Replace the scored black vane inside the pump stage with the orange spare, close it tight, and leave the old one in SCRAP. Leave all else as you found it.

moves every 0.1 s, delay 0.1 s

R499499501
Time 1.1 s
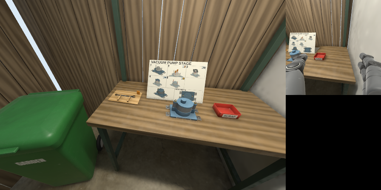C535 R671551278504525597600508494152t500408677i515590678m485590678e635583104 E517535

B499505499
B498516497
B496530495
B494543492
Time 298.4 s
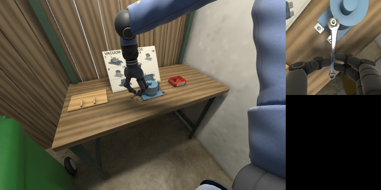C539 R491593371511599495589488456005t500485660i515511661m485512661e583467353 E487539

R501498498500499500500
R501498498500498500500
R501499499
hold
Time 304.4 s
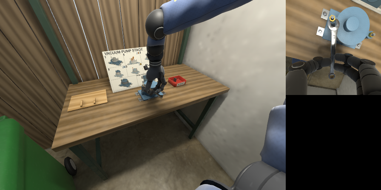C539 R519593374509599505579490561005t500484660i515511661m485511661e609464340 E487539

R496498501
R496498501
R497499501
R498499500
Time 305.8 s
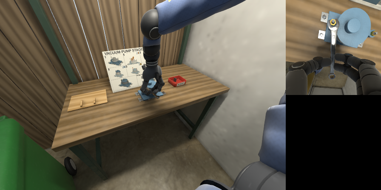C539 R514593373510599504588490547005t500484660i515511661m485511661e603464342 E487539

R485498492500517500500
R485499493500517500500
R484499494500518500500
R483498495500518500500
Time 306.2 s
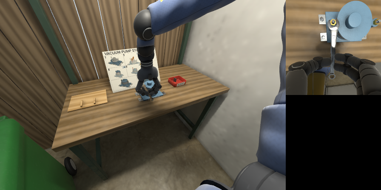C539 R508593370511599501597489523005t500484660i515511661m485512661e597464345 E487539

R483498496500517500500
R483498497500517500500e486503507
R483498499500517500500e486503507
R483498500500518500500e488505508
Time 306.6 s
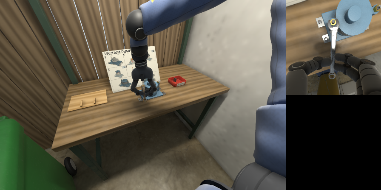C539 R501593369511599498599489496005t500484660i515511661m485512661e590465348 E487539

R483498501500518500500e488506508
R483498502500517500500
R483499503500517500500
R483498505500518500500
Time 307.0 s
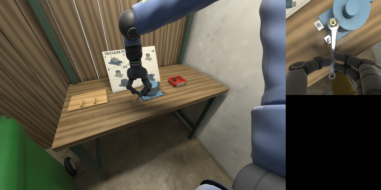C539 R495593370511599495595488470005t500485659i515511661m485512661e585467352 E487539

R484498506500517500500
R485498506500516500500
R486498507500516500500
R487498508500515500500e492505505
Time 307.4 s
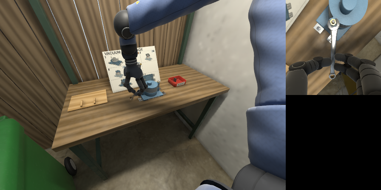C539 R489593372510599492584487448005t500485659i515512661m485512662e581470355 E487539

R488499508500514500500
R489498508501514500500
R490498508500513500500
R490498509500512500500
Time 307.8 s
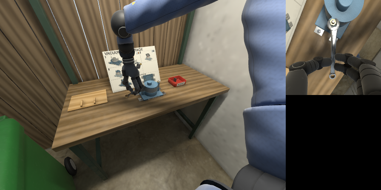C539 R484593375508599490571487431005t500485659i515512661m485513662e579471357 E487539

R491498509500511500500
R492498509501511500500
R493498509501510500500
R494498508500509500500
